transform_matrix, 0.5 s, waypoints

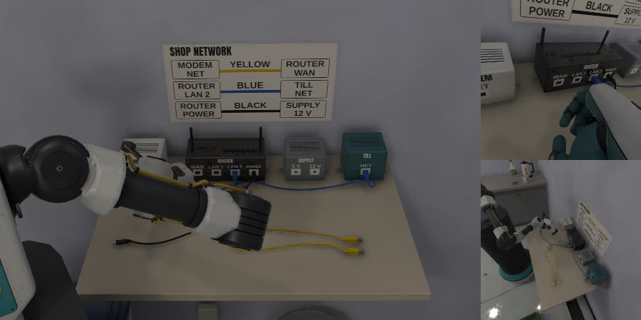R 353 -482 70, 40 9 -91, 33 -94 5, 4, tips 17 33 106, 18 60 108, 6 43 74, -10 40 66, -22 39 59. Base. Camera -742 -99 994, 71 -39 -59, -49 -87 -2
matrix: 0.857 0.330 0.395 0.353 0.322 -0.943 0.088 -0.482 0.402 0.051 -0.914 0.070; gripper: 0.004; thumb: 0.017 0.033 0.106; index: 0.018 0.060 0.108; middle: 0.006 0.043 0.074; ring: -0.010 0.040 0.066; little: -0.022 0.039 0.059
base: 0.000 0.000 0.000

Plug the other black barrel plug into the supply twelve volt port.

matrix: 0.532 0.809 0.250 0.347 0.733 -0.588 0.341 -0.387 0.423 0.002 -0.906 0.049; thumb: 0.017 0.033 0.107; index: 0.018 0.061 0.108; ring: -0.010 0.040 0.065; little: -0.021 0.039 0.059
